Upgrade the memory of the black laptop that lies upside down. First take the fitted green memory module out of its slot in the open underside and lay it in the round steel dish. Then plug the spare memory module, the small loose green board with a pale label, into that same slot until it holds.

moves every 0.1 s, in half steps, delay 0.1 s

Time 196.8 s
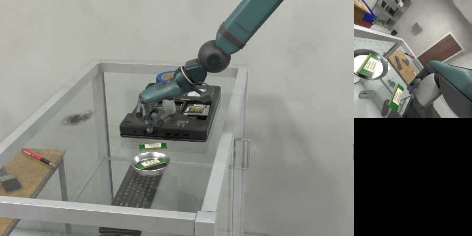C523 R484633545484598512401485496000t521544580i517547624m506543575e584525538

R509520506503494480500
R505522503501496486500
R503514503
hold
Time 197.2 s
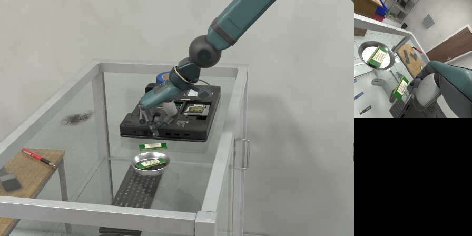C523 R486637547496599514400497493000t521544580i517547624m506543575e582527538

R500500500500500500500
R500500500
hold
Rt500500508i499510503
Rt498492529i497528505
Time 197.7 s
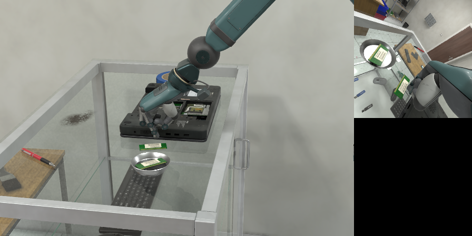C523 R486638547498599514400499493000t521544580i517547624m506543575e581527538

Rt495468542i497542502
Rt495451533i499546497
Rt496453514i500533495
Rt499473501i501517496
